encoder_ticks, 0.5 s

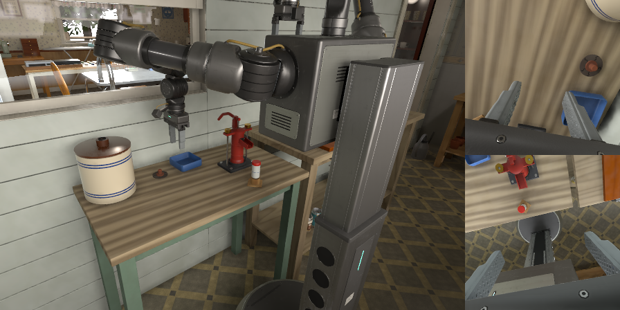R joints 152 21 -95 122 -69 58 -160, 317 -114 556, 0 0 -100, 0 -100 0, 110. L joints 102 39 -114 116 -71 1 77, 469 270 200, 1 0 -100, 100 2 1, 58. Torso joints 821. Base. Camera -436 724 617, 71 -57 -42, -61 -79 3
3774,2292,971,3435,1266,2704,224,110,3212,2486,747,3369,1241,2060,2924,58,821,0,0,2048

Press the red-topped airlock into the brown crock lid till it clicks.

3775,2291,971,3433,1264,2705,223,110,3147,2273,776,3476,1248,1981,3238,58,820,0,0,2048
